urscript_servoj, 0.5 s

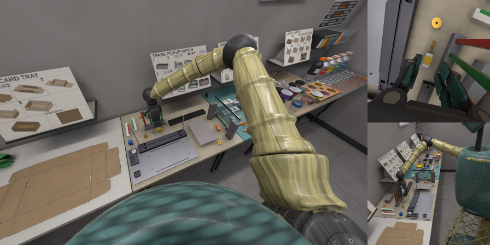R joints 108 12 52 93 109 56 -37, 742 64 108, 0 0 -100, 96 28 0, 40. Torso joints 773. Base. Head -11 48. Camera 127 -15 760, 65 -13 -75, -19 -98 0
servoj([1.8816, 0.2150, 0.9026, 1.6305, 1.8959, 0.9784, -0.6419])
rq_move(164)
set_torso([0.773])
set_base([0.000, 0.000, 0.0000])
set_head([-0.1912, 0.8406])

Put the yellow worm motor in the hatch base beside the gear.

servoj([1.8958, 0.0742, 0.8125, 1.5908, 1.8433, 1.0690, -0.4946])
set_base([0.000, 0.000, 0.0002])
